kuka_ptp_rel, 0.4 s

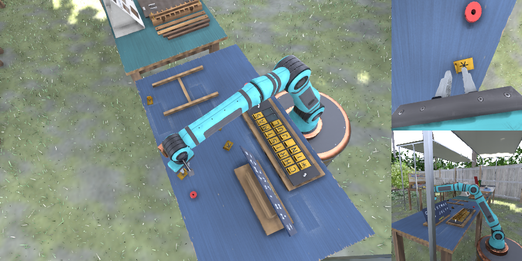R joints 5 26 72 0 82 76, 912 -74 895, 0 0 -100, 99 16 0, 24. Base. Camera 1014 324 1918, -22 -44 -87, -80 60 -10

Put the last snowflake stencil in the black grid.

PTP_REL {A1 -0.07, A2 0.05, A3 1.15, A4 0.00, A5 -1.20, A6 0.06}
